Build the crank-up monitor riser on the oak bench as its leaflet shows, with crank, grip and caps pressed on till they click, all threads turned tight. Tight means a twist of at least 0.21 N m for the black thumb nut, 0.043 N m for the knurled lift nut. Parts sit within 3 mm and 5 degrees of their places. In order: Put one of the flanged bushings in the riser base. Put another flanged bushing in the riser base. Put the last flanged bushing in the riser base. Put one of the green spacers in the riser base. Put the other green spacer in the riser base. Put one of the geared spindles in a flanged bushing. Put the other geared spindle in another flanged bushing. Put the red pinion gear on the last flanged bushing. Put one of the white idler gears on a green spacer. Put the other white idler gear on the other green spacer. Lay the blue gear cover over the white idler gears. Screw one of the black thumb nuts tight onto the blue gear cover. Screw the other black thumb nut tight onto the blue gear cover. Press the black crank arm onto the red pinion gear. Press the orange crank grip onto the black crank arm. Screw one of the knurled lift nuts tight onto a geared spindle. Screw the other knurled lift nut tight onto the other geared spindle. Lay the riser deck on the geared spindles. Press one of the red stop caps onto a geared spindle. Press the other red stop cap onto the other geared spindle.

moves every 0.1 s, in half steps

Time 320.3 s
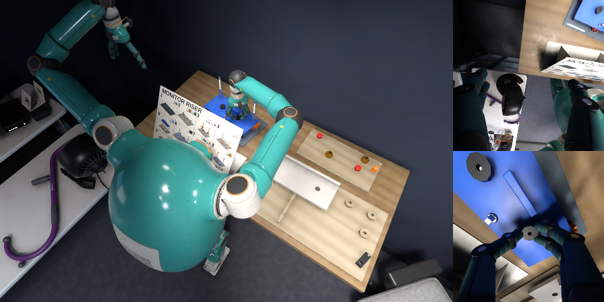C558 R506741450503600500597497522017t500483644i512518646m488516645e546675387 L398664463500600500586500449126t500575645i512426647m488426647e342641427

R501498501501612501500t500522490i500482493m500483494
R501498501500612500500m500484494
R501498501500612500500t500521491i500484494m500485495
R501498501501604499500t500515494i500488496m500489496
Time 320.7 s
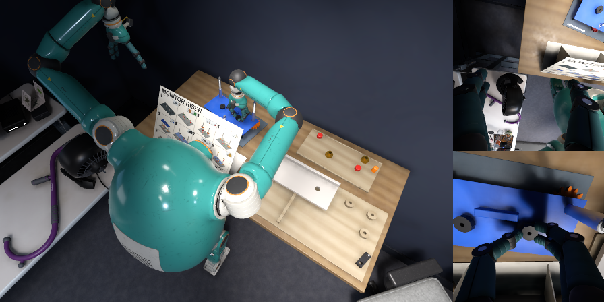C558 R506741450502600500576498435017t500483644i512517646m488516646e545675387 L398664463500600500586500449126t500575645i512426647m488426647e342641427

R500498500501566499500t500505498i500496499m500496499
R500498500500516500500t500499500i500501500m500501500
R500500500500456500500t500498500i500502500m500502500
R499500499500412500500t500498500m500502500
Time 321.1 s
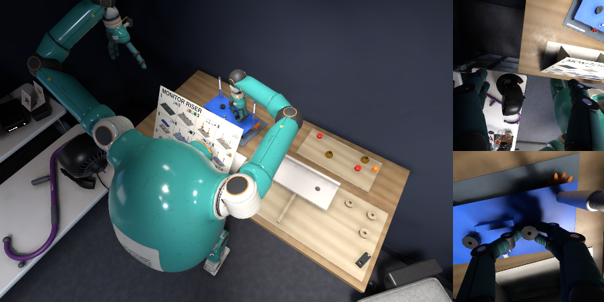C558 R506741450503600500566498425021t500481645i512519646m488517646e545675387 L398664463500600500586500449126t500575645i512426647m488426647e342641427

R500500497500392500500
R501500499497388500500
R500500500497390500500m500500499
R499500499500388500500t500501499
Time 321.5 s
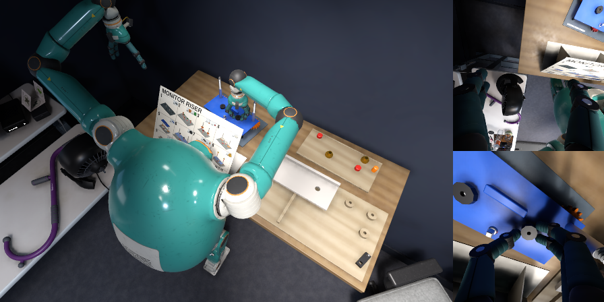C558 R506741450503600500599497485023t500479645i512520646m488519646e546675387 L398664463500600500586500449126t500575645i512426647m488426647e342641427

R499500499500388500500
R501500499500396500500t500502501i500497500m500502501
R500500500500434500500t500498501i500500501
R500500500500484500500t500509498i500492498m500494499
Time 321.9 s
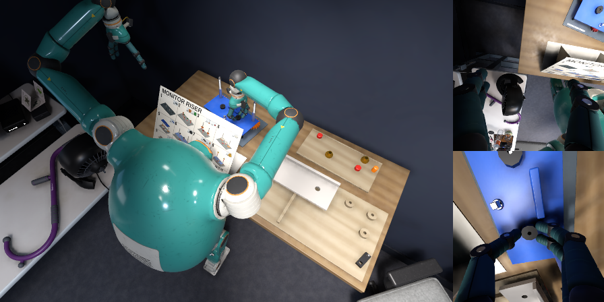C558 R506741449502600500582498558023t500480645i512519647m488520646e546676387 L398664463500600500586500449126t500575645i512426647m488426647e342641427

R500500500500544500500t500519492i500484494m500485495
R500500500500588500500t500521491i500482493m500483494
R500500500500608500500t500516493i500486495m500488496
R500500500500610500500t500515494
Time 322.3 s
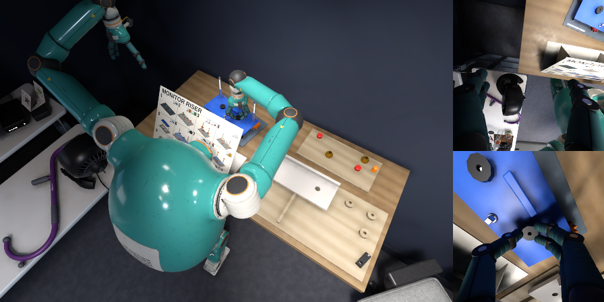C558 R506741450503600500599497512017t500483644i512517646m488516645e546676387 L398664463500600500586500449126t500575645i512426647m488426647e342641427

R500500500501612501500
R500500500501612501500t500517493i500486495m500488496
R500500500500612500500t500518492i500485494m500487495
R500500500500604500500i500484494
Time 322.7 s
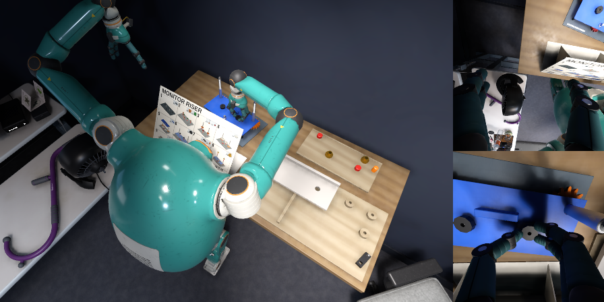C558 R506741450502600500576498435017t500483644i512517646m488516645e546676387 L398664463500600500586500449126t500575645i512426647m488426647e342641427

R500500500500566500500i500485495
R500500500500526500500t500517493m500488496
Rt500512496i500490497m500492498
Rt500511496i500491497m500493498
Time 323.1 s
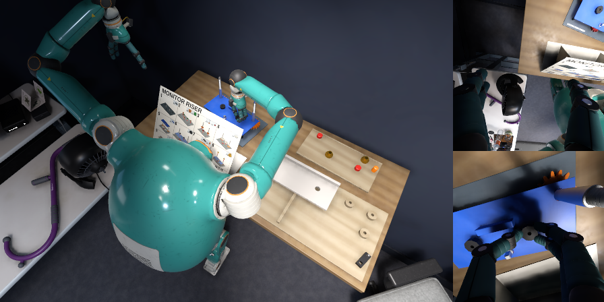C558 R506741450503600500553498415017t500483644i512516646m488516645e545676387 L398664463500600500586500449126t500575645i512426647m488426647e342641427

Rt500508497i500493498m500495499
Rt500503499i500497499m500498499
R499500499500490500500t500499500i500501500m500501500
R499500499500452500500t500498500i500502500m500502500
R499500499500412500500t500498500i500502500m500503500
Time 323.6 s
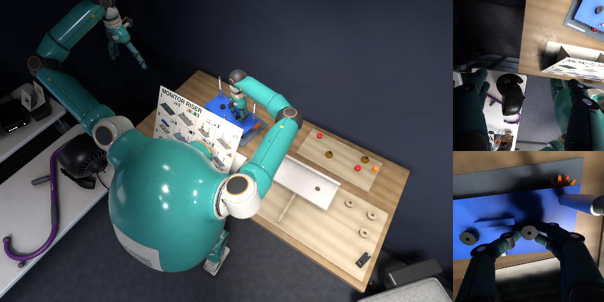C558 R506741450503600500572498431022t500480645i512519647m488518646e545676387 L398664463500600500586500449126t500575645i512426647m488426647e342641427

R500500500500392500500m500502500
R500500500500388500500
R501500499500388500500
R501500499499388499500
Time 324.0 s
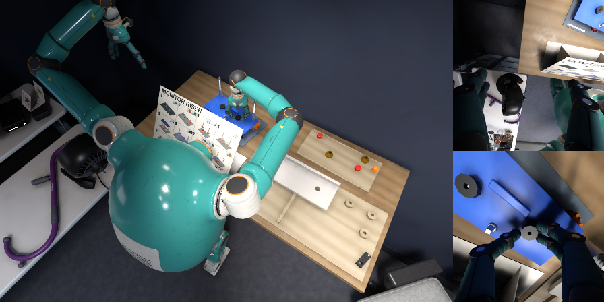C558 R506741450502600500600498506024t500479645i512520647m488520646e546676387 L398664463500600500586500449126t500575645i512426647m488426647e342641427

R501500499499388499500t500501500
R500500500499396501500t500503501i500497500m500497501
R500500500499434501500t500505499i500495499m500497500
R500500500500484500500t500515494i500487495m500489496
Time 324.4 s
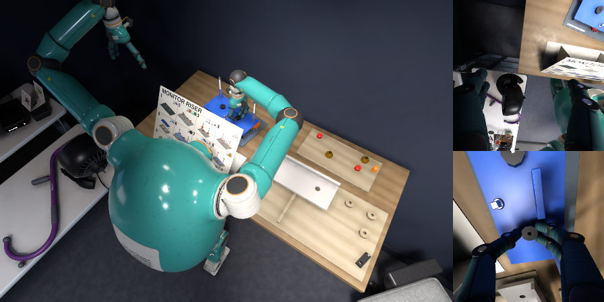C558 R506741449502600500580498560020t500481645i512518647m488518646e546676387 L398664463500600500586500449126t500575645i512426647m488426647e342641427

R500500500501544499500t500524488i500480492m500482492
R500498500500588500500t500520490i500484493m500485493
R500498500500608500500t500519491i500484494m500485494e499492501
R501498501500610500500t500518492m500486495
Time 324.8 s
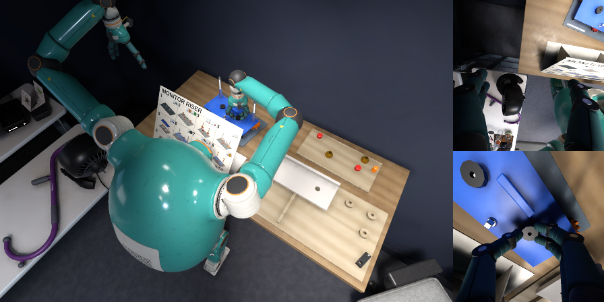C558 R506741450503600500600497502016t500483644i512516646m488516645e546676387 L398664464500600500586500449126t500575645i512426647m488426647e342641427

R501498501503612500500
R501498501503612500500i500485495
R501498501500612500500
R501498501500606500500t500514495i500489497m500490497
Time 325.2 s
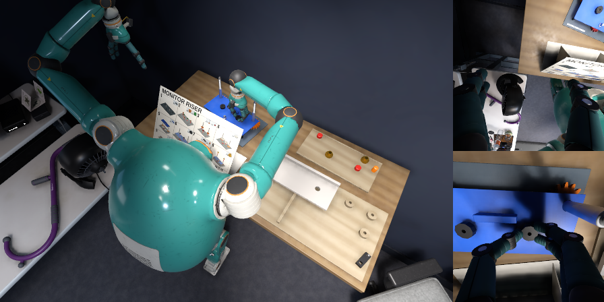C558 R506741450503600500569498428016t500483644i512516646m488516645e545675387 L398664463500600500586500449126t500575645i512426647m488426647e342641427

R500498500500566500500t500505499i500496499m500497499
R500498500500516500500t500499500i500501500m500501500
R499498499500456500500t500498500i500502500m500502500
R499500499500412500500t500498499i500502499
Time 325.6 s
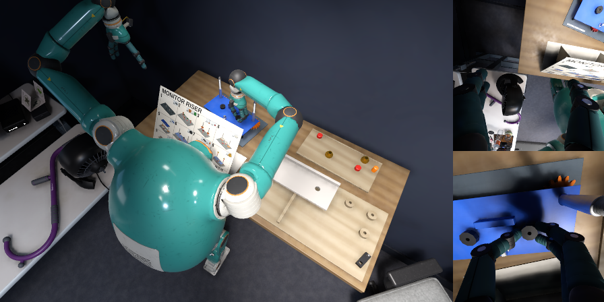C558 R506741450503600500572498430022t500480645i512519647m488519646e545675388 L398664463500600500586500449126t500575645i512426647m488426647e342641427

R499500499500392500500
R500500497500388500500m500500499
R500500497500388500500
R500500500497386500500t500501500
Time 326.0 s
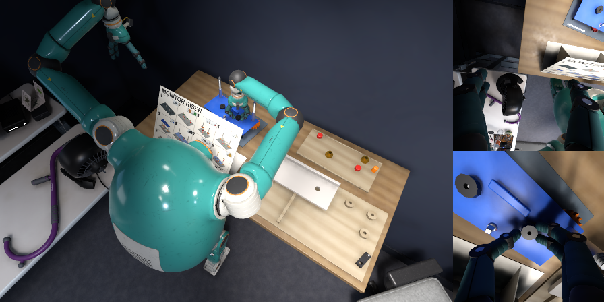C558 R506741450503600501600497506023t500479644i512519646m488519645e546675387 L398664463500600500586500449126t500575645i512426647m488426647e342641427

R500500500497388500500
R501500499500396500500t500497501i500498501m500503501
R501502499500436500500t500503499i500497499m500499500
R500500500500484500500t500514495i500489496m500490497
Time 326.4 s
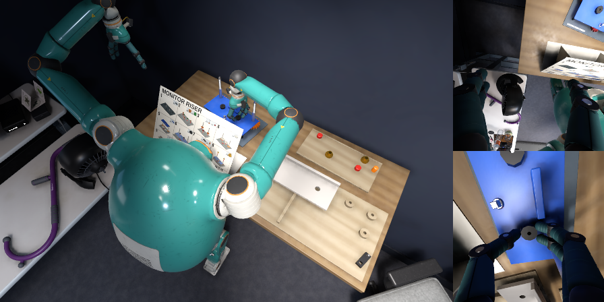C558 R506741449502600500580498560022t500480644i512518646m488520646e546676387 L398664463500600500586500449126t500575645i512426647m488426647e342641427

R500500500500542500500t500525489i500481492m500481493
R499500501500588500500
R501500501500610500500t500516493i500486495m500488496
R501498501501614499500t500518493i500485495m500487496
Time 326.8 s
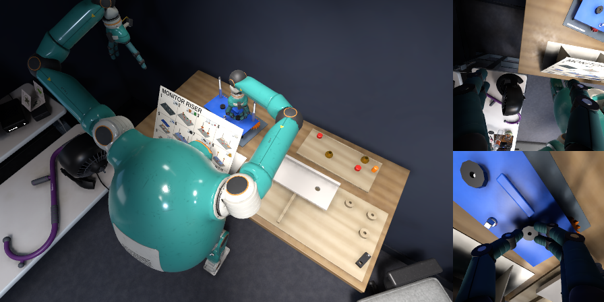C558 R506741450502600500599498512016t500483644i512516645m488516645e546676387 L398664463500600500586500449126t500575645i512426647m488426647e342641427

R501500501501612499500t500520491i500483494m500485495
R501500501501612501500t500523489i500481493m500483494
R501500501501612501500t500524488i500481492m500483493
R501500501500604500500t500518492i500486494m500487495
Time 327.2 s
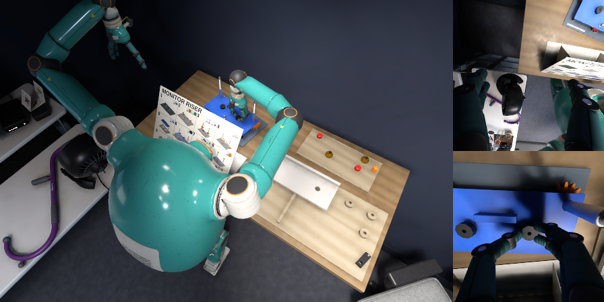C558 R506741450502600500569498428016t500483644i512516645m488516645e546676387 L398664463500600500586500449126t500575645i512426647m488426647e342641427

R500500500500566500500t500506498i500495499m500496499
R500500500500514500500t500499500i500501500m500501500
R500500500500456500500t500498500i500502500m500502500
R499500499500412500500
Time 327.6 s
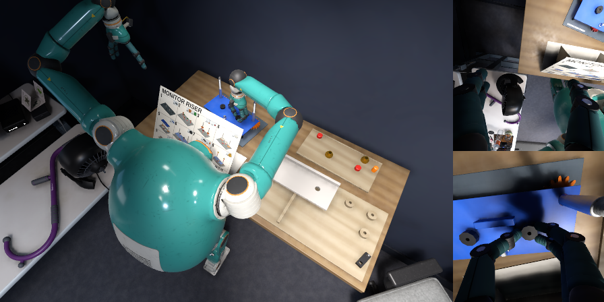C558 R506741450503600500572498430021t500480644i512518646m488518645e545676387 L398664463500600500586500449126t500575645i512426647m488426647e342641427

R499500499500392500500m500501500
R500500500500388500500
R501500499500388500500
R500500497499388499500
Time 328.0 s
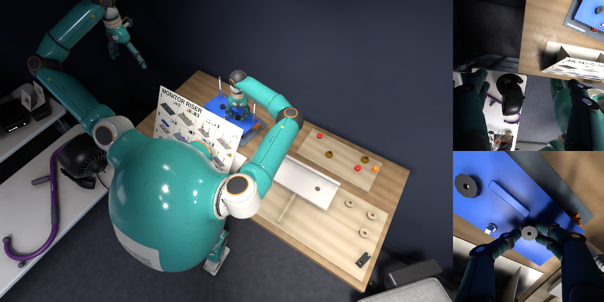C558 R506741450502600500600498506022t500480644i512519646m488519646e546676387 L398664463500600500586500449126t500575645i512426647m488426647e342641427

R500500497499388499500
R500500500500396500500t500497501i500498501m500502501
R500500500499436501500t500508498i500494499m500495499
R500500500500486500500t500519493i500485495m500486496
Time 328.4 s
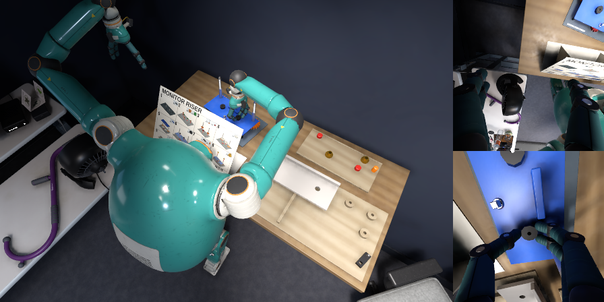C558 R506741449502600500580498560020t500481644i512518646m488518646e546676387 L398664463500600500586500449126t500575645i512426647m488426647e342641427

R500500500500544500500t500527487i500479491m500479492
R500500500500588500500t500519491i500483493m500485494
R499500501500608500500t500516494i500485495m500488496
R501500501500612500500t500515494i500486495
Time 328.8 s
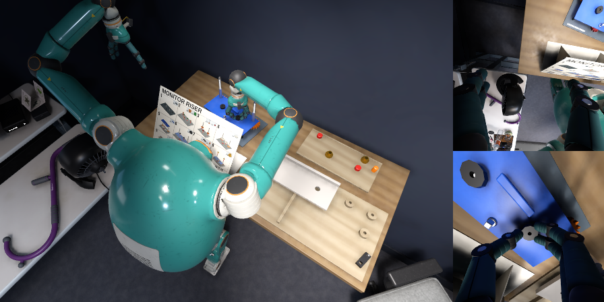C558 R506741450503600500600497502017t500483644i512517646m488516645e546676387 L398664463500600500586500449126t500575645i512426647m488426647e342641427

R501500501501612501500t500517493i500485494m500487495e500492500
R500500500503612500500t500519492i500484494m500486495
R501500501501612499500
R501500501500604500500
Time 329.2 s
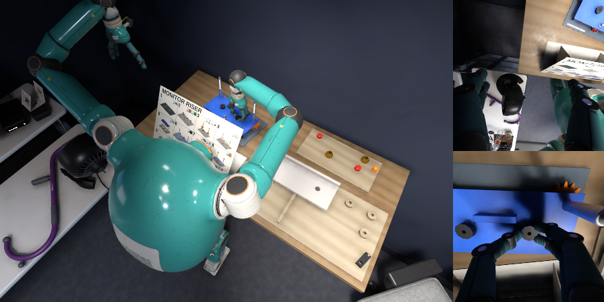C558 R506741450503600500569498427017t500483644i512516646m488516645e546675387 L398664463500600500586500449126t500575645i512426647m488426647e342641427

R500500500500564500500t500518492i500485494m500487495
R500500500500524500500t500517493i500486495
Rm500488496
hold
Rt500513495i500490496m500491497
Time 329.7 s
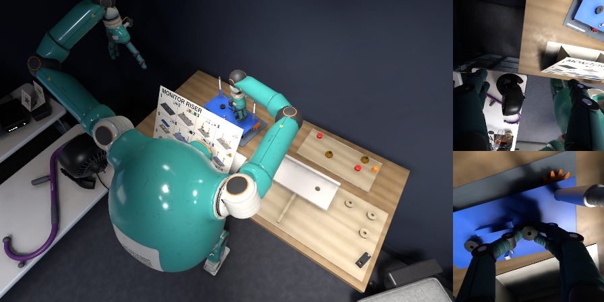C558 R506741450503600500553498415017t500482644i512517646m488516646e545675388 L398664463500600500586500449126t500575645i512426647m488426647e342641427

R500500500500498500500t500504499i500496499m500497499
R500500500500490500500t500499500i500501500m500501500
R500500500500452500500t500498500i500502500m500502500
R499500499500412500500t500498500i500502500m500502500
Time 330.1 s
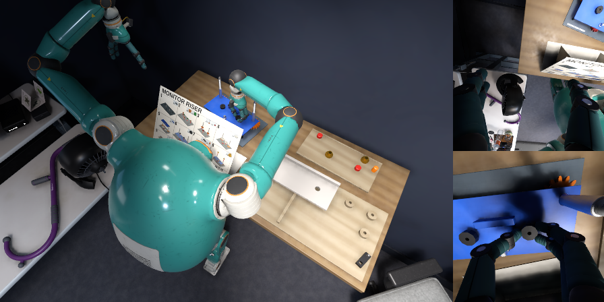C558 R506741450503600500572498431021t500480645i512519646m488518646e545675387 L398664463500600500586500449126t500575645i512426647m488426647e342641427

R500500500500394500500
R500500500500390500500
R501500499499388499500
R500500497499386499500
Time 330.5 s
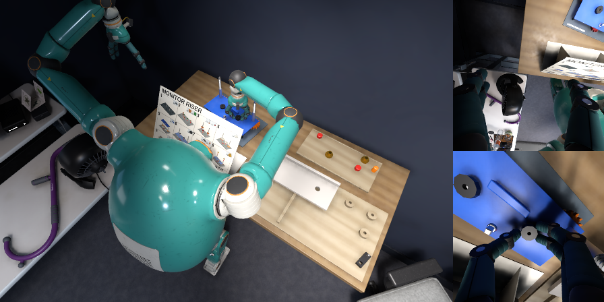C558 R506741450503600500600497505023t500479645i512520647m488519646e546675387 L398664463500600500586500449126t500575645i512426647m488426647e342641427

R499500499499388501500t500501500
R500500500499396501500t500503501i500497500m500502501
R501500499500434500500t500504499i500496499m500497500
R500500500500484500500t500515494i500487495m500488496
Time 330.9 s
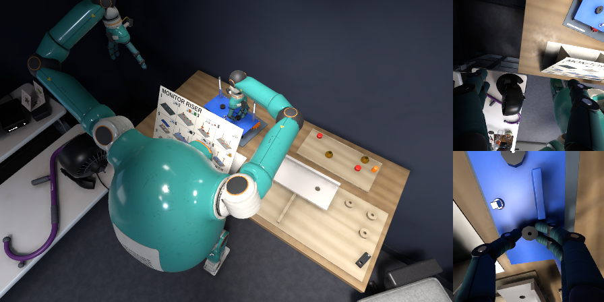C558 R506741449502600500580498560021t500481645i512519647m488520646e546675387 L398664463500600500586500449126t500575645i512426647m488426647e342641427

R500500500500544500500t500521489i500482493m500482493
R500500500500588500500t500517493i500486495m500487495
R500498500500608500500t500514494i500488496m500489496
R500498500500610500500t500514495m500489497
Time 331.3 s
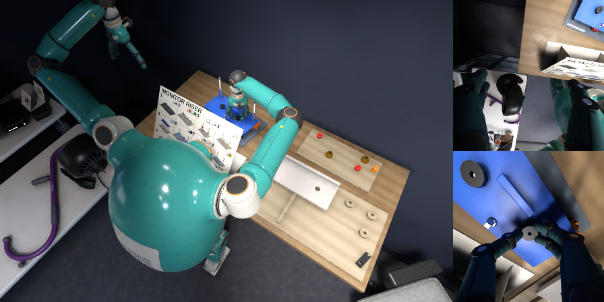C558 R506741450502600500600498502017t500483644i512517646m488517645e546676387 L398664463500600500586500449126t500575645i512426647m488426647e342641427

R500498500501612499500t500515494i500487496
R500498500503614500500t500517493i500486495m500487496
R500500500501612501500t500519492i500485495m500486495
R501500501501604501500t500515494i500489496m500489496
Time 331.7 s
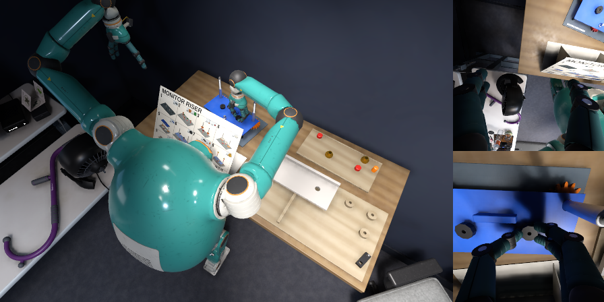C558 R506741450503600500569498428017t500482644i512516646m488516646e546676387 L398664463500600500586500449126t500575645i512426647m488426647e342641427

R500500500500564500500t500505498i500496499m500497499
R500500500500516500500t500499500i500501500m500501500
R499500499500456500500t500498500i500502500m500502500
R499500499500412500500t500498500i500503500m500503500
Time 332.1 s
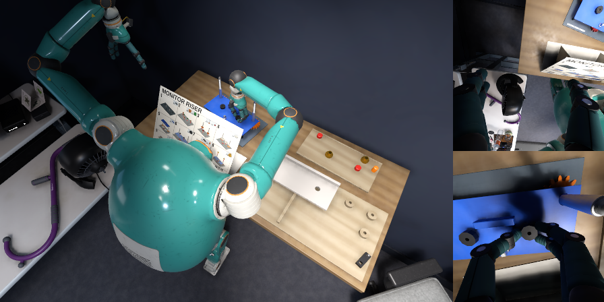C558 R506741450503600500572498431021t500480645i512519646m488518646e546676387 L398664463500600500586500449126t500575645i512426647m488426647e342641427

R500500500499392499500
R500500500499388499500
R499500499497388500500
R500500497499388501500
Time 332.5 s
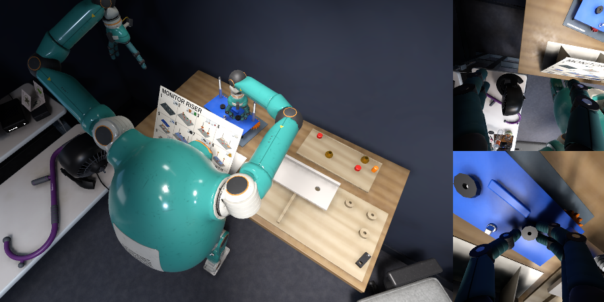C558 R506741450503600500600497506024t500479645i512520646m488520646e545676387 L398664463500600500586500449126t500575645i512426647m488426647e342641427

R500500497500388500500i500501500m500501500
R501500499500396500500t500502500i500497500m500497500
R500500500500436500500t500504499i500496499m500497499
R500500500500486500500t500515494i500487496m500488496
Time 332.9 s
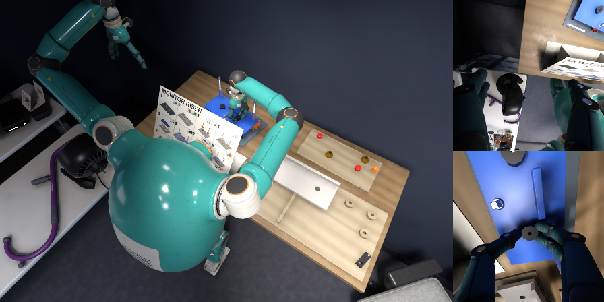C558 R506741449502600500580498560020t500481644i512519646m488518646e546676387 L398664463500600500586500449126t500575645i512426647m488426647e342641427

R500500500500544500500t500523490i500481493m500482493
R500498500500588500500t500521490i500483493
R500498503500608500500t500516493i500486495m500487495
R501498501500612500500t500516493
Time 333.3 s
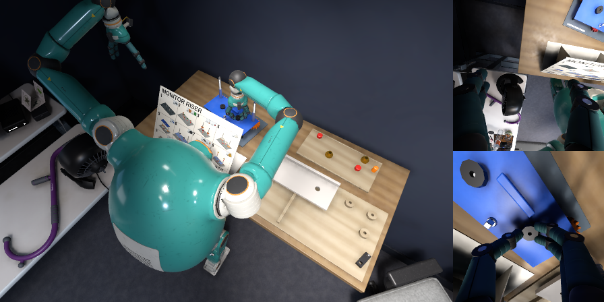C558 R506741450503600500600497501016t500483644i512517646m488516645e546676387 L398664463500600500586500449126t500575645i512426647m488426647e342641427

R501498501503612500500t500517493i500486495
R501500501503612500500t500518492m500486495
R501498501501614501500i500485494
R501498501500604500500t500514494i500489496m500489496
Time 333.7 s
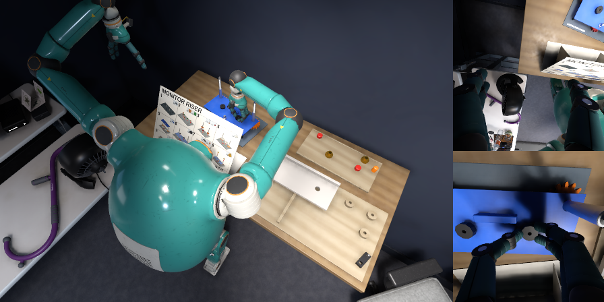C558 R506741450502600500569499428017t500483644i512516646m488517645e546676387 L398664463500600500586500449126t500575645i512426647m488426647e342641427

R500500500500564500500t500505498i500496499m500496499
Rt500499500i500501500m500501500
R500500500500498500500t500498500i500502500m500502500
Ri500502500
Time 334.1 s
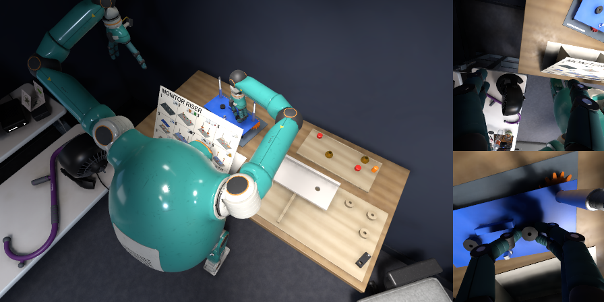C558 R506741450503600500557499418021t500480644i512518646m488519646e546676387 L398664463500600500586500449126t500575645i512426647m488426647e342641427

hold
Ri500501500
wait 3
R500500500500496500500
R499500499500462500500
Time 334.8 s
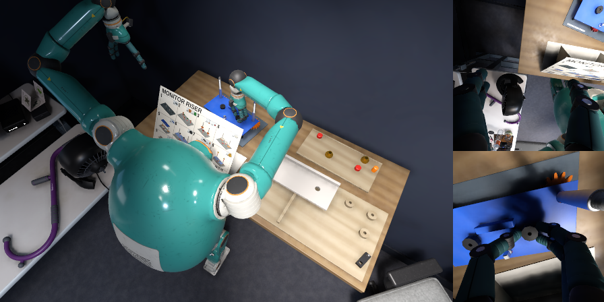C558 R506741450503600500560498420022t500480644i512520646m488519646e545676387 L398664463500600500586500449126t500575645i512426647m488426647e342641427

R499498499500422500500
R499498499499400499500i500499499
R499498499499394499500
R500500497497392500500
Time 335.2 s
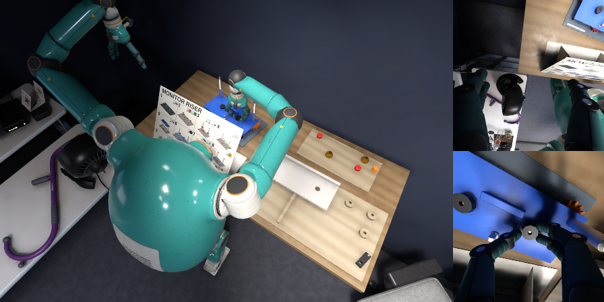C558 R506741450503600500598497481023t500480644i512520646m488519646e545676387 L398664463500600500586500449126t500575645i512426647m488426647e342641427

R500500497499394501500t500500501i500502501m500500501
R500500500500428500500t500502501m500497501
R500498500500472500500m500500501
Rt500501500m500501500
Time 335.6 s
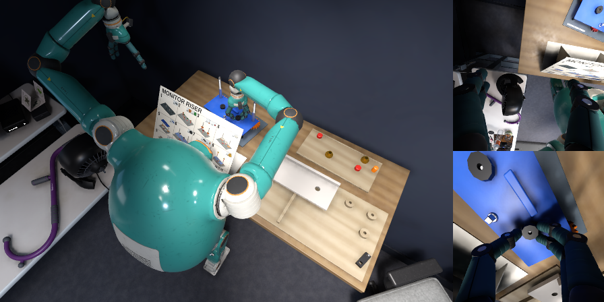C558 R506741449503600500597497523023t500481645i512522647m488520647e546676387 L398664463500600500586500449126t500575645i512426647m488426647e342641427

R500500500500504500500t500507497i500493498m500493497
R500500500500514500500t500518492i500485495m500484494
R500500500500526500500t500524488i500480492m500479491
R500500500500534500500t500518492i500487495m500484494
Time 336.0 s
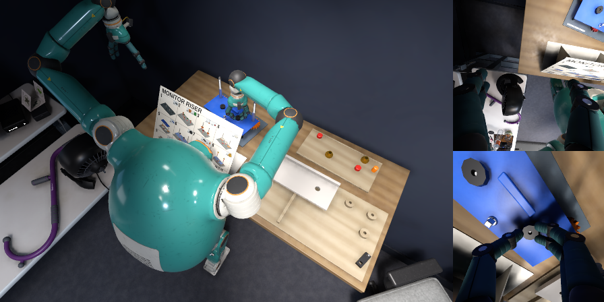C558 R506741449503600500599497510016t500484644i512517645m488517645e546676387 L398664463500600500586500449126t500575645i512426647m488426647e342641427

R501498501500534500500i500487496
R501498501500534500500t500520491i500485495m500483494
R500498500500534500500t500523489i500484494m500481493
R501498499500524500500t500526487i500482493m500478491
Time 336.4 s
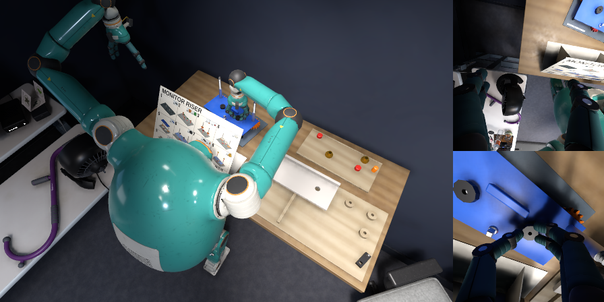C558 R506741450503600500599497486016t500484644i512516645m488517646e545676387 L398664464500600500586500449126t500575645i512426647m488426647e342641427

R500500497
R500500497500504500500
Rt500525487
hold
Rt500522490i500485494m500481493
Rt500509497i500494498m500492498
Rt500499500i500501500m500501500
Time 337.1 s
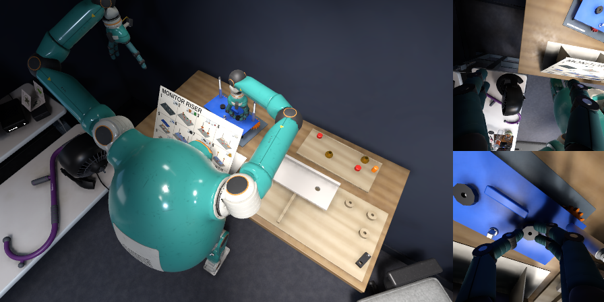C558 R506741450503600500599497484017t500483644i512516646m488518646e545676387 L398664463500600500586500449126t500575645i512426647m488426647e342641427

Rt500498500i500502500m500502500
R500500497t500498500i500503500m500503500
R500500497500500500500t500498500
hold
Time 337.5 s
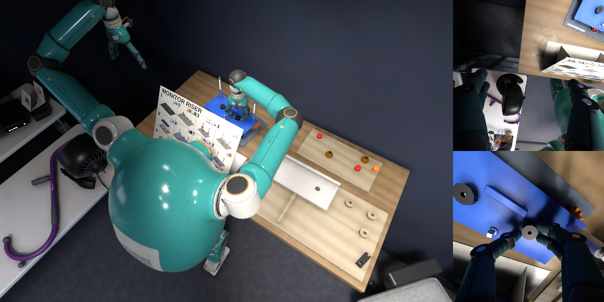C558 R506741450503600500599497484023t500480645i512520646m488520646e546676387 L398664463500600500586500449126t500575645i512426647m488426647e342641427

Ri500501500
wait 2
R500476500t500499499i500501499m500502499
R500450500
R501422499t500499500i500502500m500502500
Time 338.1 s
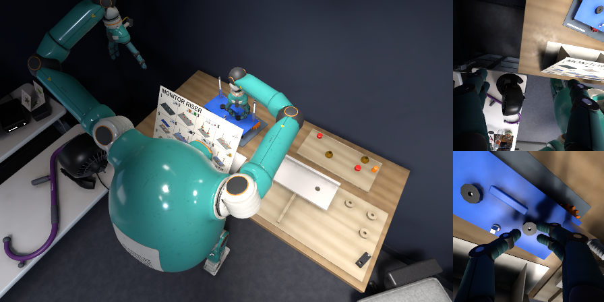C558 R506736450503600500599497484025t500479644i512521645m488522646e546673387 L398664463500600500586500449126t500575645i512426647m488426647e342641427

R504406496t500498501
R508396491t500497501i500502501m500501501
R511394489500502500500
R515392484t500498501
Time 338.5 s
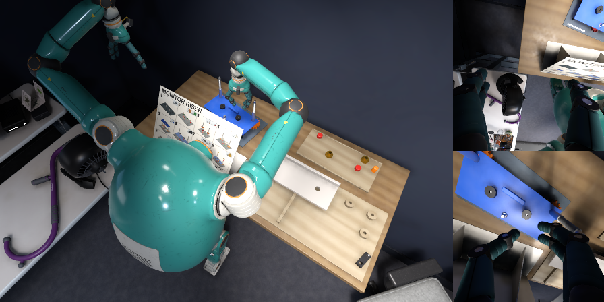C558 R507714448503600500599498483030t500477645i512523646m488523646e547662385 L398664463500600500586500449126t500575645i512426647m488426647e342641427

R520396477500504500500m500501500
R527398470
R532402464499506499500
R538408456497508500500e521434456
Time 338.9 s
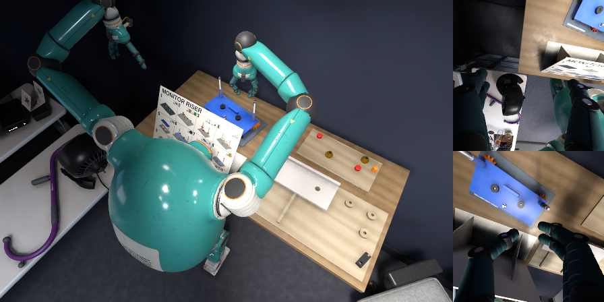C558 R512692442503600501598497480031t500475646i512523646m488524647e550651380 L398664463500600500586500449126t500575645i512426647m488426647e342641427

R543414447499508501500
R552426439500508500500
R559438431500510500500
R561452426500510500500
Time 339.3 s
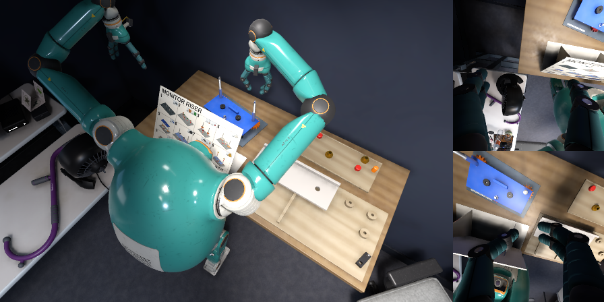C558 R522677431502600501597498474031t500475646i512523646m488524647e558641367 L398664463500600500586500449126t500575645i512426647m488426647e342641427

R566464421497512500500
R567478417497512500500
R568488416500512500500
R568498416500512500500
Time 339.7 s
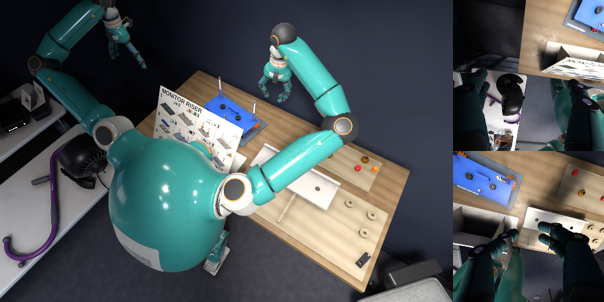C558 R537670411502600501594498465031t500475646i512523646m488524647e569640349 L398664463500600500586500449126t500575645i512426647m488426647e342641427

R568506413499512501500
R567512414497512500500
R567518414499512499500
R564524417500512500500
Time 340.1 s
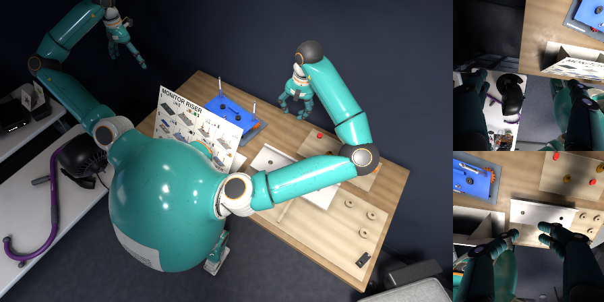C558 R552673392502600500590498457031t500475646i512523646m488524647e575644327 L398664463500600500586500449126t500575645i512426647m488426647e342641427

R564528417499512501500
R563532416499512501500
R561534417500512500500
R561538417500512500500
